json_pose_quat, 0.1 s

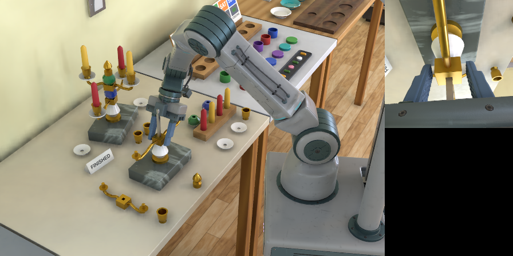R 488 -153 117, 20 42 -88, -90 43 0, 46. Base. Camera 233 1152 1153, 9 -79 -60, -99 -11 -1
{"arm": {"position": [0.488, -0.153, 0.117], "rotation": [0.202, -0.519, 0.820, 0.130], "gripper": 0.046}, "base": [0.000, 0.000, 0.000]}

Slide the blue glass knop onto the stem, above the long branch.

{"arm": {"position": [0.483, -0.165, 0.126]}}
